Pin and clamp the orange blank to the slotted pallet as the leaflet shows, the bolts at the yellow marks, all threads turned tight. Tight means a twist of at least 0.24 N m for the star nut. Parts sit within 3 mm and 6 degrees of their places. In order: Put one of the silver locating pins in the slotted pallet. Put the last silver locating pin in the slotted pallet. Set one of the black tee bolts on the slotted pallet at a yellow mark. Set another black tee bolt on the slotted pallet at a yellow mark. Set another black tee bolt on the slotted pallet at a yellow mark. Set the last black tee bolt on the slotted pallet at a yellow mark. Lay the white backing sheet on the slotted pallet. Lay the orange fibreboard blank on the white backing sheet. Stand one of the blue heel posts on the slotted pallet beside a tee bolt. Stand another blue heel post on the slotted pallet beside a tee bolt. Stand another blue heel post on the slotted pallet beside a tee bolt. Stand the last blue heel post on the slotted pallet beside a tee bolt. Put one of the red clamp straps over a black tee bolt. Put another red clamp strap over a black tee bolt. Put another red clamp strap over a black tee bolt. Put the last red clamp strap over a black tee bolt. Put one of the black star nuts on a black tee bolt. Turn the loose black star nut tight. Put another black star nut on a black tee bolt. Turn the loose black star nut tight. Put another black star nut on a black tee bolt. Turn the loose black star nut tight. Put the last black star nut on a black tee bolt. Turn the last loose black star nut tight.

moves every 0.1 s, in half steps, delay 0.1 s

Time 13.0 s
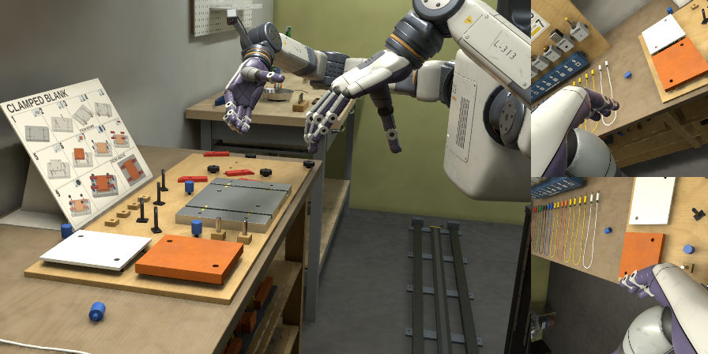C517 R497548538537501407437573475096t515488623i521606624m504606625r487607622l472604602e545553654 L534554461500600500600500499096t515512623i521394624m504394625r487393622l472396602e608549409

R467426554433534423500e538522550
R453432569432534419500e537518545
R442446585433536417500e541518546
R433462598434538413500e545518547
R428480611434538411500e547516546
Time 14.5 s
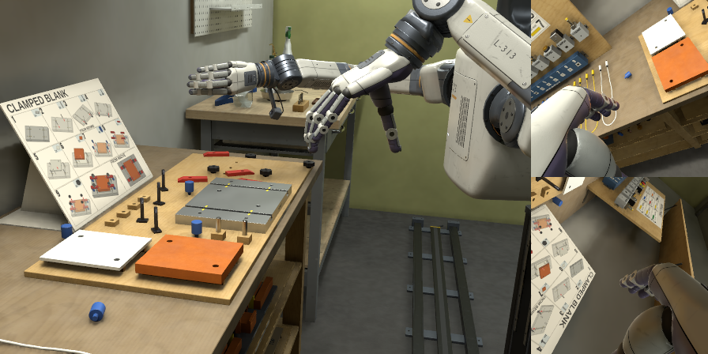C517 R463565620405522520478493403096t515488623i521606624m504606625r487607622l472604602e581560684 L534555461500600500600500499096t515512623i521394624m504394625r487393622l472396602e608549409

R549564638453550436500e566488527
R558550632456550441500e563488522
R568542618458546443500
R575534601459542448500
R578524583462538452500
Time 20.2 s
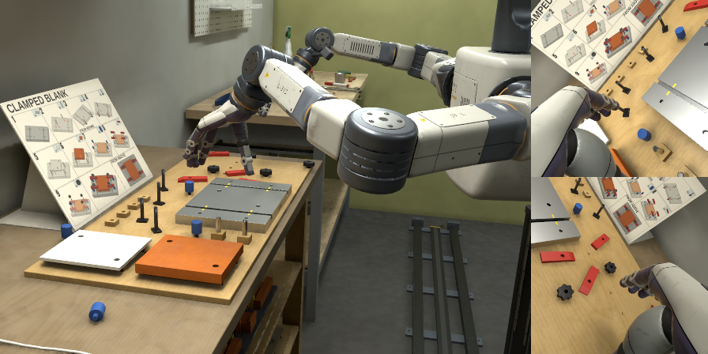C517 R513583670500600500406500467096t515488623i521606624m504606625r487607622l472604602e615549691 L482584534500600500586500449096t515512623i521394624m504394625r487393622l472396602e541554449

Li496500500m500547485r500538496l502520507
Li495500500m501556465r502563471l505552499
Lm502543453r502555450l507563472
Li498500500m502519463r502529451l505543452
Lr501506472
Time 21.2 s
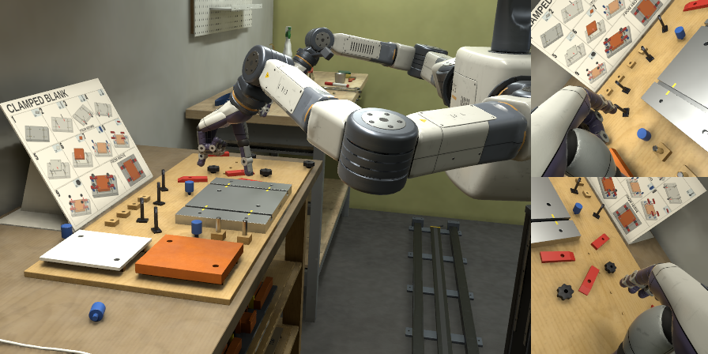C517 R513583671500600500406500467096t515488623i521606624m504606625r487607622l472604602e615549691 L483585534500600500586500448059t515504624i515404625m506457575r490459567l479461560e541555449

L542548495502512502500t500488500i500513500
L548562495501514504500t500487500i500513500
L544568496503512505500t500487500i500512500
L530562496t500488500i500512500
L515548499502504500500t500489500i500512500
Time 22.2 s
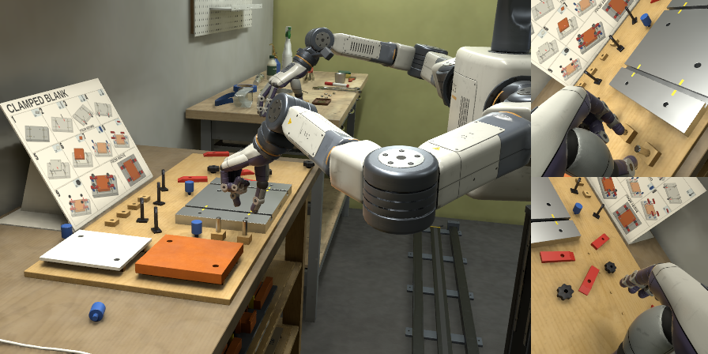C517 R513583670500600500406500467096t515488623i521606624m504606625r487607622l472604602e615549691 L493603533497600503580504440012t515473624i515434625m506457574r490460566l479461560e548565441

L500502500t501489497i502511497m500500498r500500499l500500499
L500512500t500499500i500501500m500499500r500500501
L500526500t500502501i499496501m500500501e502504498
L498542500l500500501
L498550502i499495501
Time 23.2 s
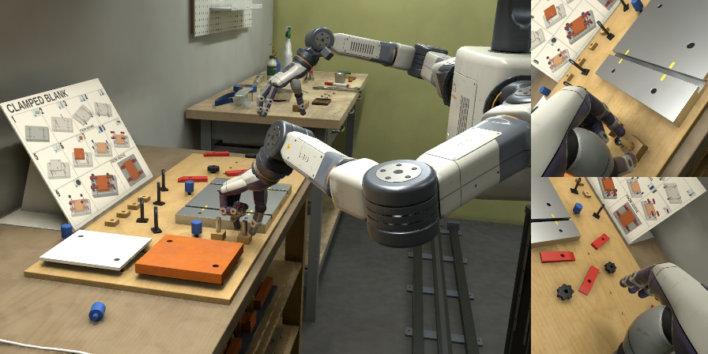C517 R513583670500600500406500467096t515488623i521606624m504606625r487607622l472604602e615548691 L493616533497600503580504440011t515472625i515435625m506457575r490460566l478461560e549570441

L500500500t500493500i500505500
Lt500494500
Lt500494500i501505500
Lt500496499i501504499l500500499
Lt500493498i501507498m500500497r500500498l501500498
Lt500495500i500504500m500499500r500500501l501500500
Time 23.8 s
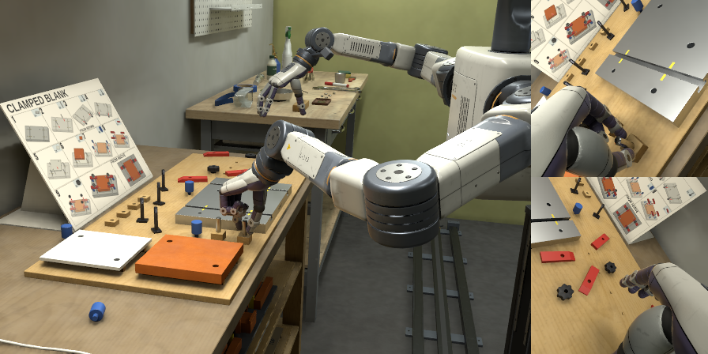C517 R513583670500600500406500467096t515488623i521606624m504606625r487607622l472604602e615548691 L493616533497600503580504440001t515465624i516441625m506457574r490460566l478461560e549570441

Lt500501500i500499500r500500501
Lt500497499i500503499m500500501r500499500l500499500
Lt501493497i501507497m500500497r500500497l500500497
hold
Lt501493498r500500497l501500497
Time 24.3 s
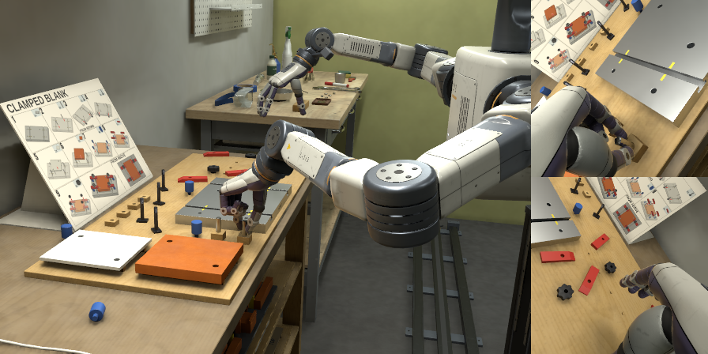C517 R513583670500600500406500467096t515488623i521606624m504606625r487607622l472604602e615548691 L493616533497600503580504440000t515463624i516442625m506456573r490459564l479461558e549570441

Lm500500497r500500497l501499497
Lm500500497r500500497
Lm500500497r500500497l500500498
L500494500m500500497r500500497l500500498
L500482500
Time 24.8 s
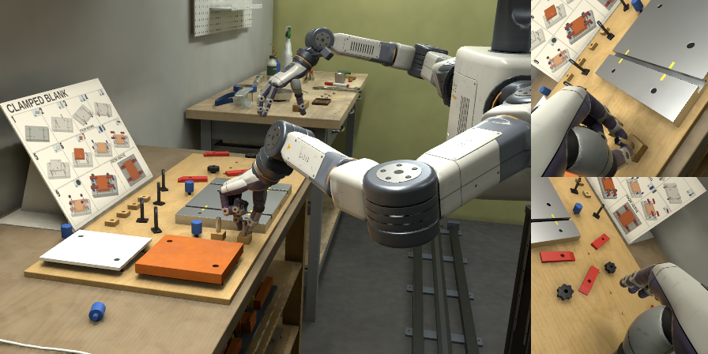C517 R513583670500600500406500467096t515488623i521606624m504606625r487607622l472604602e615548691 L493615533497600503580504440000t515463624i516442625m507456568r490460559l479460554e549570441

L501466506m500500497r500499497l500499498
L502454517
L505454540m500500497
L509468568
L511480595m500499498r499499499l500499499e451492573
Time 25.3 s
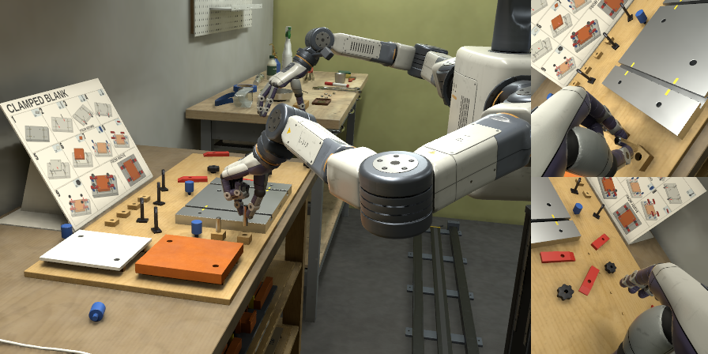C517 R513583670500600500406500467096t515488623i521606624m504606625r487607622l472604602e615548691 L494607538497600503580504440000t515463624i516442625m507456564r491459557l479459552e544567447

L515484616e444492592
L516484619e449494599
L517486615e457496599
L512494591e471500582
L508506563e483504558
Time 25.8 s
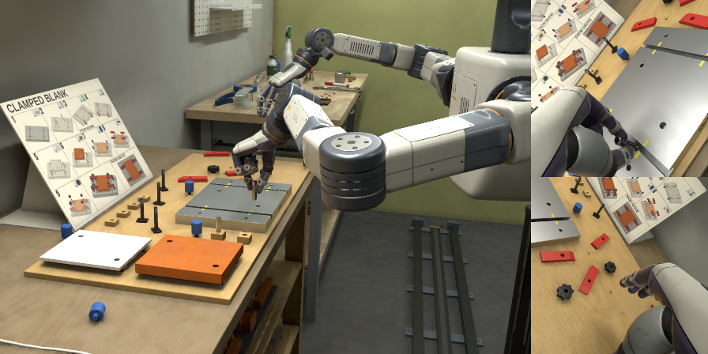C517 R513583671500600500406500467096t515488623i521606624m504606625r487607622l472604602e615549691 L498603568497600502580504440000t515463624i516442625m507455563r490458556l478458551e533566470

L505518534
L501526513
L500522502
L500512500
L500502500502500502500
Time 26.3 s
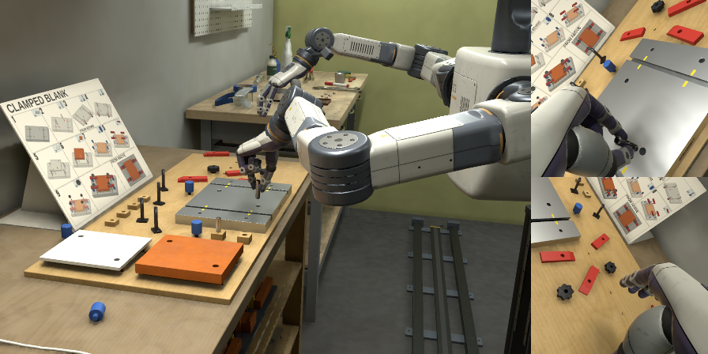C517 R513583670500600500406500467096t515488623i521606624m504606625r487607622l472604602e615549691 L498607573497600502580504440000t515463624i516442625m507455563r490458556l478458551e532568474

hold
hold
L500508500
L500514500500500498500
L500518498
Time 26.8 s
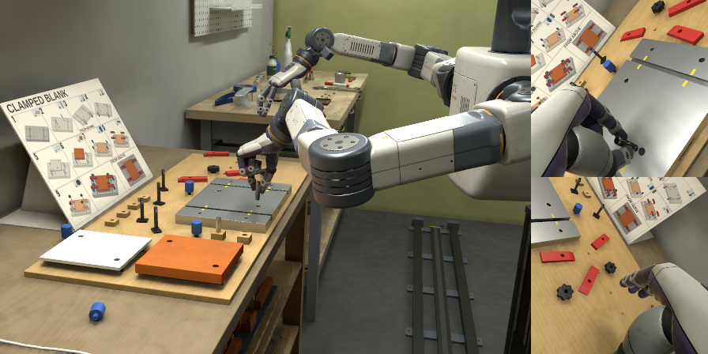C517 R513583670500600500406500467096t515488623i521606624m504606625r487607622l472604602e615549691 L498608573496600503580505440000t515463624i516442625m507455563r490458556l478458551e532569474

L500516498
L500514500
L500510500
L500506500
hold
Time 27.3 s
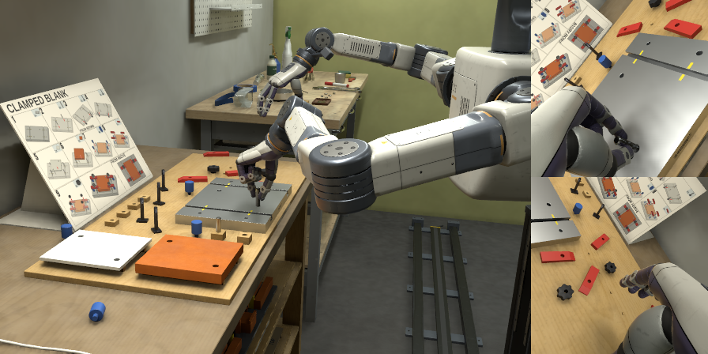C517 R513583670500600500406500467096t515488623i521606624m504606625r487607622l472604602e615549691 L499612572497600503580505440000t515463624i516442625m507455563r490458556l478458551e533571474

hold
hold
L500506500
L500512500
L500516500
L500514500t501495499i501505499r500499500
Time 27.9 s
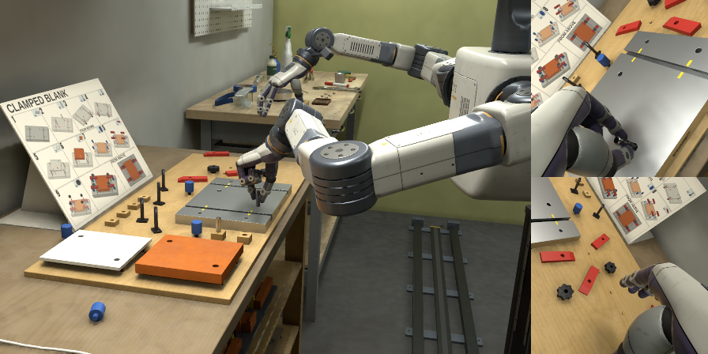C517 R513583671500600500406500467096t515488623i521606624m504606625r487607622l472604602e615549691 L499613572497600503580505440000t515463624i516442625m507455563r490458556l478458551e533572474

L500510500t500498500i500502500
Lt500501500i500499500r500501500
Lt500503500i500497500r500501500
Lt500504500i500496500
Lt500503500
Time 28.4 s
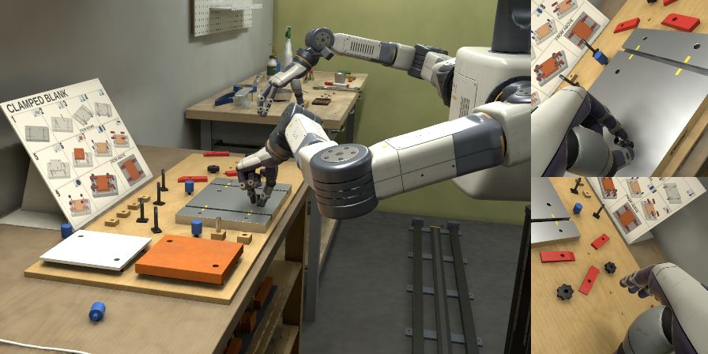C517 R513583671500600500406500467096t515488623i521606624m504606625r487607622l472604602e615549691 L499615572497600503580505440003t515465624i516440625m507455563r490459556l478458551e533573474

Lt500503500m500500502r500500503l500501501
Lt500503500i499499500m500502507r500501504l501502505
Li499499500m500501504r500499505l500501504
Lm500501507r500501506l500501503
Li500499500m499499504l500500502
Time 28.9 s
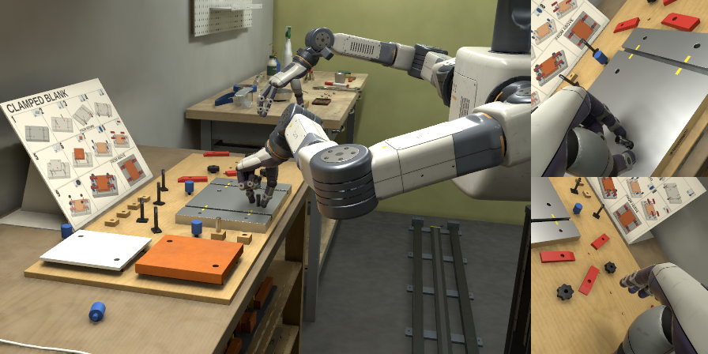C517 R513583670500600500406500467096t515488623i521606624m504606625r487607622l472604602e615549691 L499615572497600503580505440008t515469624i515437625m507456568r490459561l478460555e533573474

hold
Lm500500502r500500502l500500502
Lm500500502r500500502
L500492500t500503500i499498500l500500502
L500480500m500500502
L497464495t500502500
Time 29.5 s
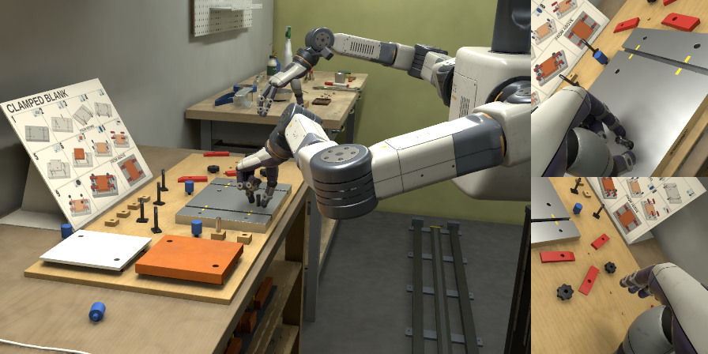C517 R513583670500600500406500467096t515488623i521606624m504606625r487607622l472604602e615549691 L498614572497600503580505440010t515471624i515435625m506456573r490460566l478460558e533572474

L493448484l501500501e497468487
L480444461e501462467
L466456433e510468447
L453472407l500501501
L445476391
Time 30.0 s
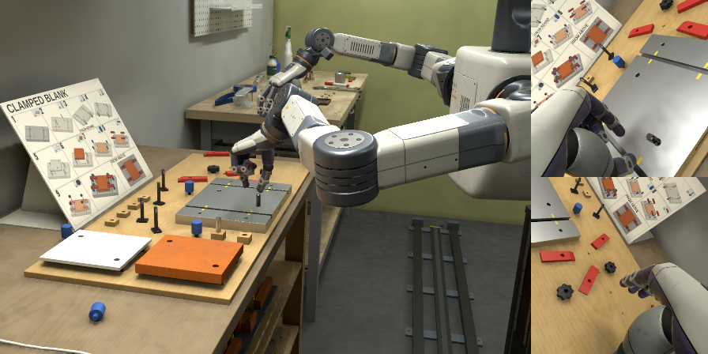C517 R514583671500600500406500467096t515488623i521606624m504606625r487607622l472604602e615549691 L494603563497600503580505440012t515472624i515434625m506456574r490460566l479460559e535565464

L443478389498500500500
L449480398
L459490419
L472506444
L484520470
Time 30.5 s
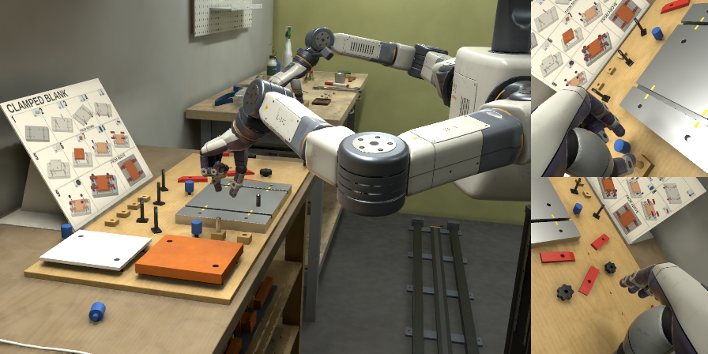C517 R513583670500600500406500467096t515488623i521606624m504606625r487607622l472604602e615549691 L481599538497600502580504440012t515472624i515434625m506456574r490460566l478461560e541563450

L494530488e506506493
L498526498
L500514500
hold
hold
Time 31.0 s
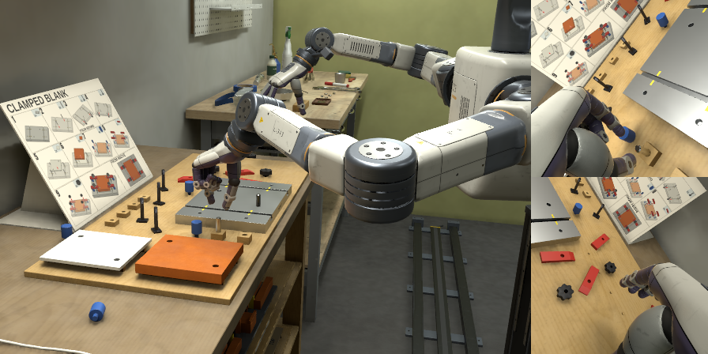C517 R513583671500600500406500467096t515488623i521606624m504606625r487607622l472604602e615548691 L480604536497600502580504440012t515472624i515434625m506456574r490460566l478461560e542565449

L500512500
L500526500
L500542502
L500550502
L500546502
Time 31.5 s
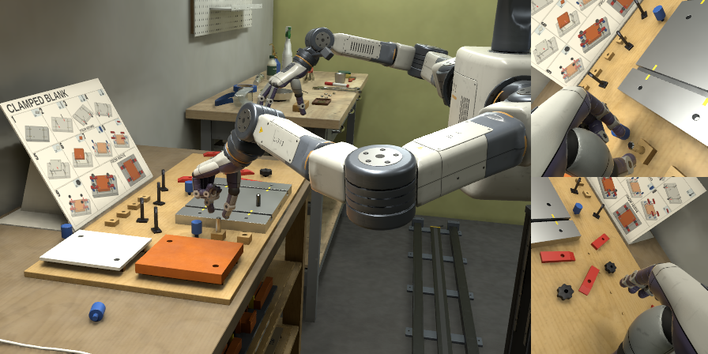C517 R513583670500600500406500467096t515488623i521606624m504606625r487607622l472604602e615548691 L480611536497600502580504440012t515472624i515434625m506456574r490460566l478461560e543568449

L500534500
L500518500
L500508500
hold
hold
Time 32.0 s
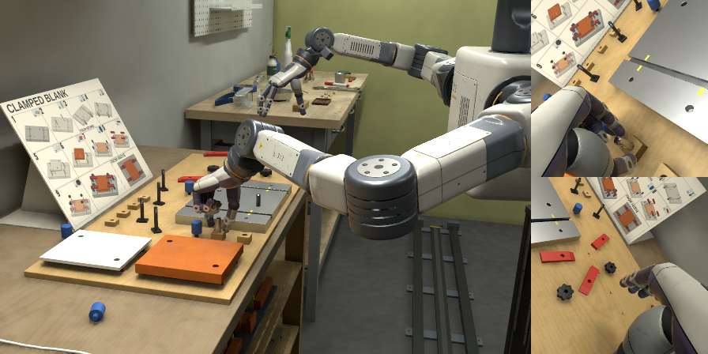C517 R513583670500600500406500467096t515488623i521606624m504606625r487607622l472604602e615548691 L480616536497600502580504440012t515472624i515434625m506456574r490460566l478461560e543571449

Lt500495500i500505500
hold
hold
Li500502500
Lt501496499i501505499m500500499r500500499l500500499
Lt500498500i500502500m500501500r500499500l501500500
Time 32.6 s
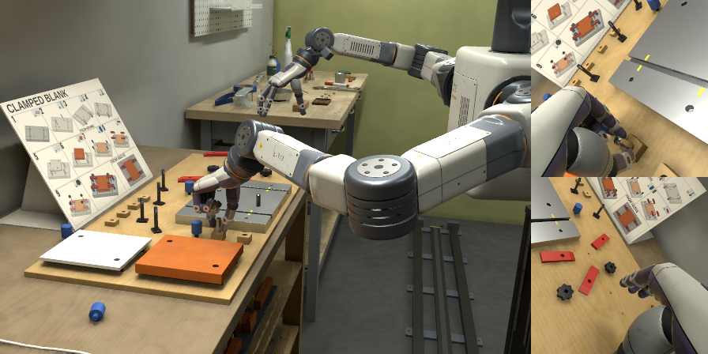C517 R513583670500600500406500467096t515488623i521606624m504606625r487607622l472604602e615548691 L480616536497600502580504440004t515467624i516440625m506456574r490460566l478461560e543571449

Lt500497499i500504499m500500499r500500499l500500499
Lt500494498i501507498m500500497r500500497l501499498
Lt500493498m500500497l501500497
Lt501493498m500500497r500500497l501499497
Lm500500497r500500497
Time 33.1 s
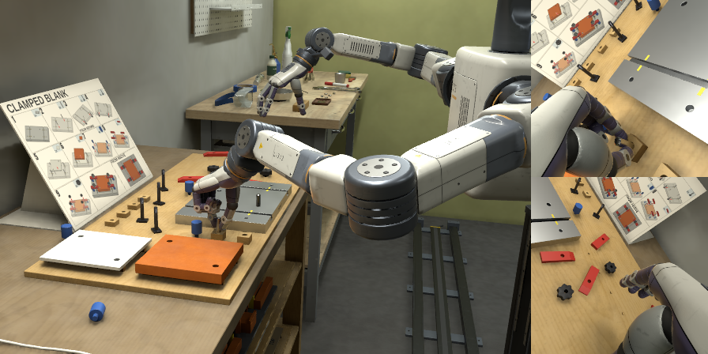C517 R513583670500600500406500467096t515488623i521606624m504606625r487607622l472604602e615548691 L479616536497600502580504440000t515464623i516443625m507456571r490460563l479461557e543571449

Li501506498m500500497r500500497l500500498
Lm500500497r500500497l500500498
Lm500500497r500500497l500500498
hold
Lm500500497r500499498l500499498
L500494500
L500482500m500500497r500499498l500499498
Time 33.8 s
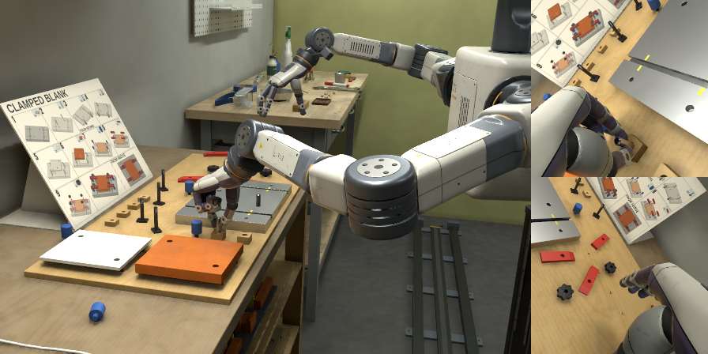C517 R513583670500600500406500467096t515488623i521606624m504606625r487607622l472604602e615548691 L479616536497600502580504440000t515464623i516443625m507456566r490460558l479460553e543571449

L499464504
L499448512
L499446531m500499499r499499499l500499499
L495460556e470476542
L493478585e460482569
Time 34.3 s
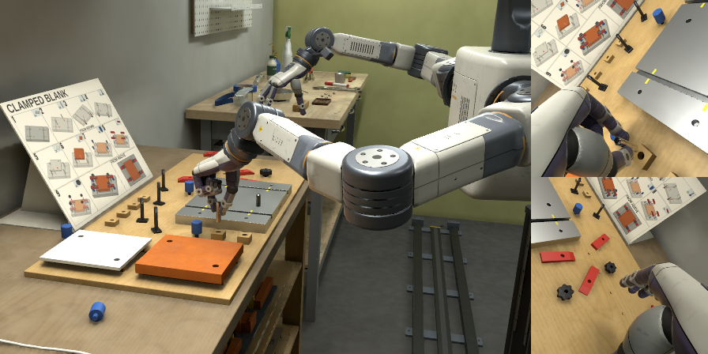C517 R513583670500600500406500467096t515488623i521606624m504606625r487607622l472604602e615549691 L479605540497600502580504440000t515464623i516443625m507455563r490459556l478458551e540566453

L490490608r500498500e457490589
L489494623
L490496627
L490496625
L490496627
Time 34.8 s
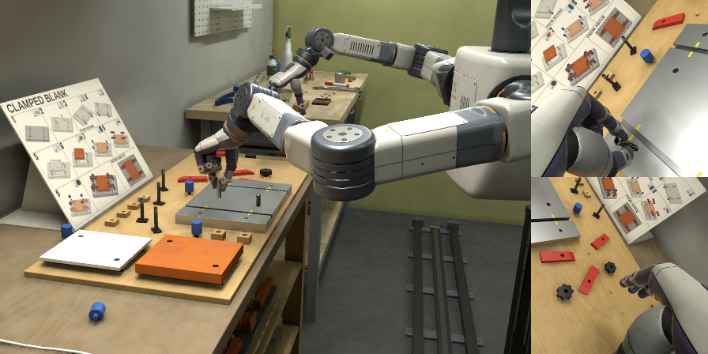C517 R513583671500600500406500467096t515488623i521606624m504606625r487607622l472604602e615548691 L477603568497600502580503440000t515464623i516443625m507455563r490457556l478458551e530564480

L489494623e488484618
L491494611e496482606
L493500587e501476584
L495512560e503478560
L495520532
